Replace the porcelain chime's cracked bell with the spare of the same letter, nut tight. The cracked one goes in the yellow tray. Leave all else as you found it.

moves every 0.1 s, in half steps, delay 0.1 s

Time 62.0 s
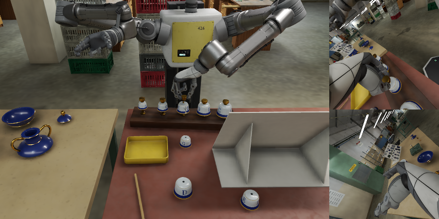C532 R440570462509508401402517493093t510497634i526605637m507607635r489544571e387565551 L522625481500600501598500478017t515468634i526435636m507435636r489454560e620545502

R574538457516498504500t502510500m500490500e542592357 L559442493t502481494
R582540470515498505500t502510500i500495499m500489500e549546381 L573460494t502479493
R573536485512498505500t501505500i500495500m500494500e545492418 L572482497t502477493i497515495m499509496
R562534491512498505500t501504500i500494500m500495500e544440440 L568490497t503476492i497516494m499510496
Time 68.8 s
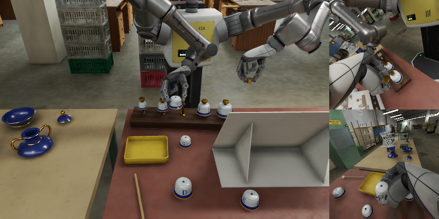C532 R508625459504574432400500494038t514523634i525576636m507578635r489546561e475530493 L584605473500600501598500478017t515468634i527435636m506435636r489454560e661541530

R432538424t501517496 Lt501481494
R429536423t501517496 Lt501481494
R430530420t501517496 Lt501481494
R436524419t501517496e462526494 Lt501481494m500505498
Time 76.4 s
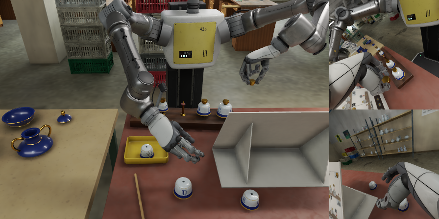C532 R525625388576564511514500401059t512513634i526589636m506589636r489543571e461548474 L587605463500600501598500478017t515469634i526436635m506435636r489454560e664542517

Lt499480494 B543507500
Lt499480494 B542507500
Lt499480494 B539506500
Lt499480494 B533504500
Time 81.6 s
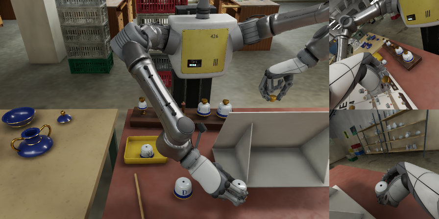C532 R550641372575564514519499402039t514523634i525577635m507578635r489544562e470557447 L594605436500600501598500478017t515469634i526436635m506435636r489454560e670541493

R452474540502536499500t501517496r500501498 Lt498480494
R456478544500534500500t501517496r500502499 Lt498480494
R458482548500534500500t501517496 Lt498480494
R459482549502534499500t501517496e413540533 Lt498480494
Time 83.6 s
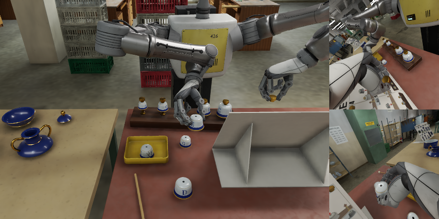C532 R527618426529564429407500462039t514522634i525576635m507578635r489547561e465555448 L594605436500600501598500478017t515469634i526436635m506435636r489454560e670541493

R517484557501538502500t501517496e623432500 Lt498480493
R514484556501536502500t501517496e613436511 Lt498480493
R513486555501530502500t501517496e594450514 Lt498480494
R511488551501524502500t501517497e576460516 Lt497480494
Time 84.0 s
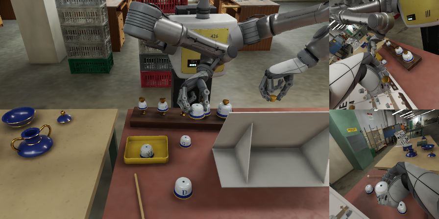C532 R530615438510564424401500486039t514522634i525576635m507578635r489547561e488542449 L594605436500600501598500478017t515469634i526436635m506435636r489454560e670541493

R509488548502516499500t501517497e559464518 Lt497480494
R506490538502510499500t501517497e546470519 Lt497480494
R503496521t501517496i500492498e525482511 Lt497480494
Rt501517496 Lt497480494
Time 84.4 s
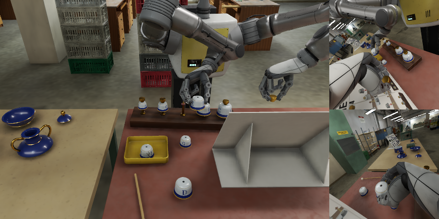C532 R531613446504564423400500494039t514522634i526576635m507578635r489547561e498536453 L594605437500600501598500478017t515469634i526436635m506435636r489454560e670541493

Rt501517496 Lt497480494
Rt501517497i499493499 Lt497480494
Rt501517497 Lt497480494 B498500500
Rt501517496m499491497 Lt497480494 B488498500
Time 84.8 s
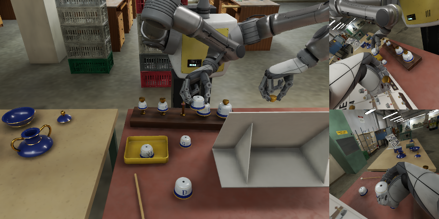C532 R531614445504565424400500494039t514522634i526576635m507578635r489547561e498536453 L594605436500600501598500478017t515469634i526436635m506435636r489454560e670541493

Rt501517496 Lt497480494 B473496500
Rt501517496 Lt497480494 B460494500
Rt501517496i499492498 Lt497480494 B450493500
Rt501517496 Lt497480494 B446492500
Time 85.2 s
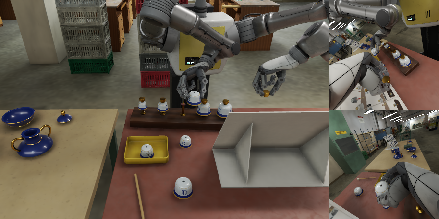C532 R527613461504564424400500494039t514522634i526576635m506578635r489547561e494536469 L590604452500600501598500478017t515469634i526436635m506436636r489454560e666541509

Rt501517496 Lt497480494 B447492500
Rt501518497 Lt497480493 B454493501
Rt501518497 Lt497480493 B465495501
Rt501518497 Lt497480494 B480497500
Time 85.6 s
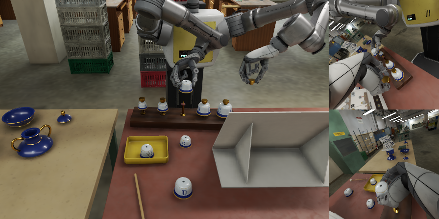C532 R522613481504564423400500494039t514522634i526576635m506578635r489547561e489536488 L585604472500600500598500478017t515469634i526436635m506435636r489454560e661542528

Rt501518497 Lt497480494
Rt501518496 Lt497480494
Rt501518496 Lt497480494
Rt501518496 Lt497480494
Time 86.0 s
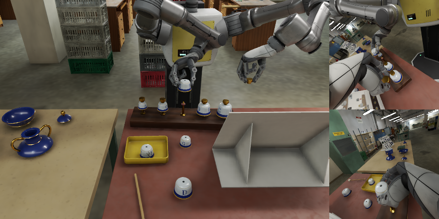C532 R522614481504565424400500494039t514522634i526576635m506578635r489547561e488536489 L585605472500600501598500478017t515469634i526436635m506436636r489454560e660542529

Rt501518496 Lt497480494
Rt501518496 Lt497480494
Rt501518496 Lt497480494
Rt501518496 Lt497480494
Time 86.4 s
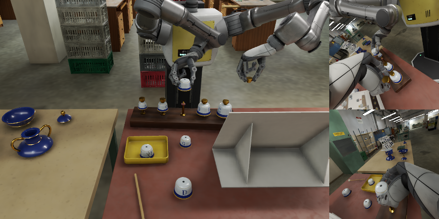C532 R522613482504564424400500494039t514522634i526576635m506578635r489547561e489536490 L584605474500600500598500478017t515469634i526436635m506436636r489454560e661541530

Rt501518496 Lt497480494
Rt501518496 Lt497480494
R498508504t501518496e504502500 Lt497480494
R496530505502500499500t501518496e519504501 Lt497480494
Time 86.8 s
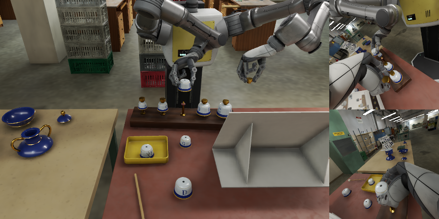C532 R522614482504565424400500494039t514522634i526576635m506578635r489547561e489536490 L584605473500600501598500478017t515469634i526436635m506436636r489454560e661541530

R495550503503500501500t501518496e533506501 Lt497480493
R495564503503500501500t501518496e546506503 Lt497480493
R498566504504500500500t501518496e552508506 Lt497480494
R498558504t501518496e548510507 Lt497480494
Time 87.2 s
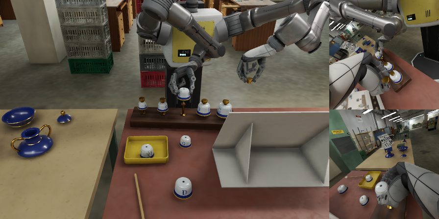C532 R521627482504566425400500494039t514522634i526576635m506578635r489547561e499537491 L585605473500600501598500478017t515469634i526436635m506435636r489454560e661541530

R496548505t501518496e543512507 Lt497480494
R497538502t501518496m500492498e534512506 Lt497480494
R497526502t501518496e520512502 Lt497480494
Rt501518496 Lt497480494
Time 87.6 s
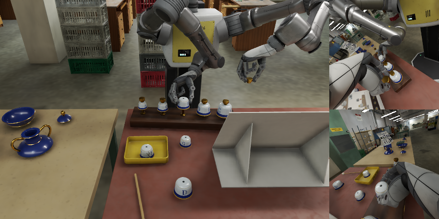C532 R521637482504566425400500494039t514522634i526576635m507578635r489547561e508540492 L584605473500600501598500478017t515469634i526436635m506436636r489454560e660541530

Rt501517496 Lt497480494
R499498503t501517496 Lt497480494
Rt501517496 Lt497480494
R498500501t501517496 Lt497480494
R498504501t501517496 Lt497480494
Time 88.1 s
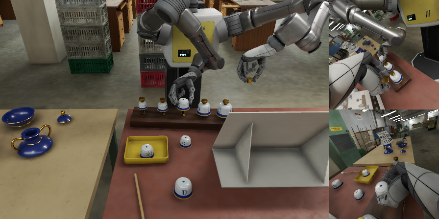C532 R521637483504567426400500494039t514522634i526576635m507578635r489547561e508540492 L584605473500600501598500478017t515469634i526436635m506436636r489454560e660541530

R498506501t501517496 Lt497480494
R499506503501500502500t501517496 Lt497480493
R499506503t501517496 Lt497480493
R498508501t501517497m500491498 Lt497480494
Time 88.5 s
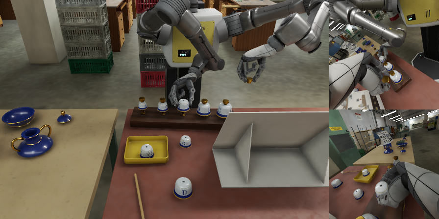C532 R521638482504567426400499494039t514522634i526576635m507578635r489547561e508542491 L584605473500600501598500478017t515469634i526436635m506435636r489454560e660541530

R497510502t500517497 Lt497480494
R498510504t500517496 Lt497480494
R499506503t501518496 Lt497480494
Rt501518496 Lt497480494
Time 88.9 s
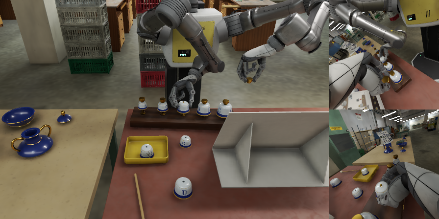C532 R521641482504567426400499494039t514522634i526576635m507578636r489547561e509544491 L584605473500600501598500478017t515469634i526436635m506436636r489454560e660541530

Rt501517496 Lt497480494
Rt501517496 Lt497480494
Rt501517496 Lt497480494
Rt500510498i499496499m500495498 Lt497480494
Rt500501500i500499500m500499500 Lt497480494
R497500502t500499500i500501500m500501500 Lt496480493
Lt496480493
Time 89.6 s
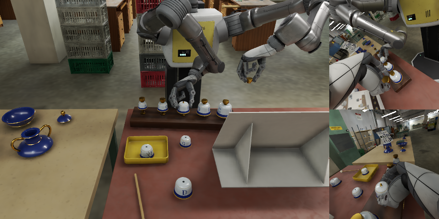C532 R521641482504567426400499494041t514521634i526577635m507579636r489547561e509544491 L584605473500600501598500478017t515469634i526436635m506436636r489454560e660541530

Rt500499500i500501500m500501500 Lt496480494
Ri500501500m500501500 Lt496480494
R498488508t499496500i500504500m500505500 Lt496480494
R497466523t499492500i500508500m500508500r500498505 Lt496480494
